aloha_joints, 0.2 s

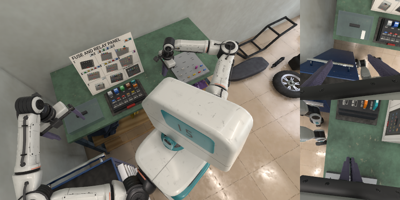R joints 110 70 -110 106 -80 83 -38, 434 -352 925, 3 9 -100, 95 -32 0, 4. L joints 124 47 -100 86 113 -106 41, 468 283 1117, 0 0 -100, 0 -100 0, 128. Torso joints 335. Base. Camera 25 133 1822, 34 -27 -90, -71 -70 -5
[2.172, 0.819, -1.753, 1.506, 1.965, -1.856, 0.707, 1.00, 1.926, 1.223, -1.926, 1.842, -1.404, 1.450, -0.657, 0.03, 0.335, 0.000, 0.000, 0.000]

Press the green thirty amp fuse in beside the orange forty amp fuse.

[2.171, 0.820, -1.753, 1.506, 1.965, -1.855, 0.707, 1.00, 1.891, 1.096, -1.897, 1.844, -1.391, 1.410, -0.536, 0.00, 0.335, 0.000, 0.000, 0.000]
